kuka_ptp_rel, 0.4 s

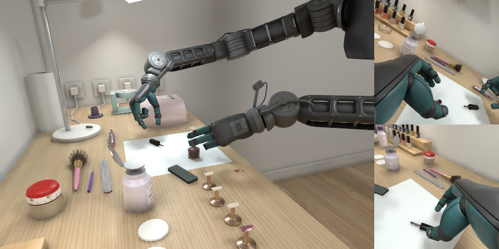R joints 53 58 -52 58 104 -53 -13, 649 -469 812, -3 42 -91, 100 7 0, 23, tips 15 21 124, 15 73 125, 6 44 75, -10 40 67. L joints 47 -6 -67 62 0 -27 116, 613 -263 815, 15 -88 -45, -99 -16 -1, 48, tips 15 -15 124, 24 -78 125, 7 -79 125, -10 -41 65. Torso joints 333. Base. Camera 1034 249 1067, -56 -76 -31, -79 61 -5

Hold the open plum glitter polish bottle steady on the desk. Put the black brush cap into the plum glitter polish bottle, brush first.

R: PTP_REL {A1 -1.91, A2 -3.55, A3 0.32, A4 -5.14, A5 1.40, A6 1.70, A7 -5.15}
R: GRIP(14.7)
R: SET_thumb({thumb_x -0.4, thumb_y 0.7, thumb_z -0.4})
R: SET_index({index_x -0.8, index_y -2.1, index_z 0.0})
R: SET_middle({middle_x 0.1, middle_y -0.1, middle_z 0.1})
R: SET_ring({ring_x 0.0, ring_y 0.0, ring_z 0.2})
L: PTP_REL {A1 1.11, A2 -4.56, A3 -3.79, A4 -10.17, A5 -8.77, A6 3.84, A7 12.00}
L: GRIP(35.6)
L: SET_thumb({thumb_x -0.4, thumb_y -0.7, thumb_z -0.4})
L: SET_index({index_x 0.0, index_y -0.9, index_z 0.0})
L: SET_middle({middle_x -0.5, middle_y 0.2, middle_z 0.5})
L: SET_ring({ring_x 0.0, ring_y 1.1, ring_z 1.0})
